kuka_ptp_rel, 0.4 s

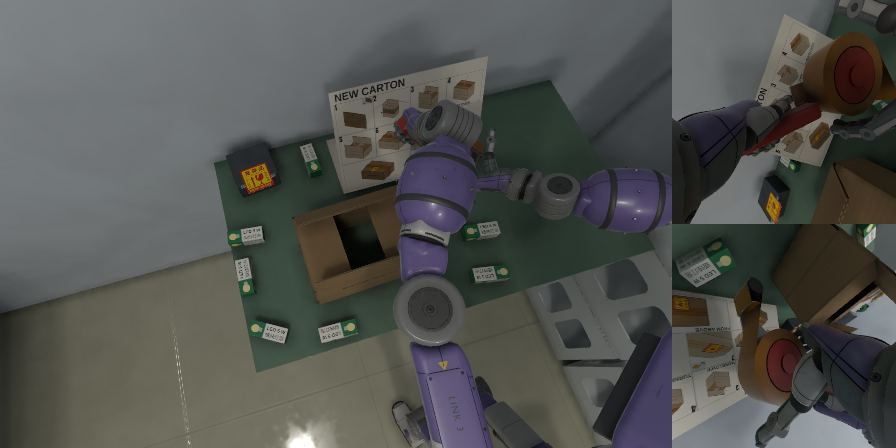R joints 117 54 -112 107 7 -22 -32, 644 -158 271, 100 -2 0, 2 81 -58, 96, tips 18 -27 114, 21 131 105, 4 121 116, -12 122 112. L joints 115 -6 -80 36 63 -72 1, 687 -29 291, 8 38 -92, -82 55 15, 0, tips 62 -97 79, 22 -49 83, 5 -45 74, -12 -47 69. Torso joints 464. Base. Camera 351 280 987, 32 -15 -94, -41 -91 0

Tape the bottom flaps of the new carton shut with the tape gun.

R: PTP_REL {A1 -0.49, A2 3.58, A3 0.38, A4 7.16, A5 -1.26, A6 -3.97, A7 -0.27}
R: SET_index({index_x -0.1, index_y -5.5, index_z 4.9})
L: PTP_REL {A1 0.00, A2 0.07, A3 -0.01, A4 0.18, A5 -0.02, A6 -0.05, A7 0.10}
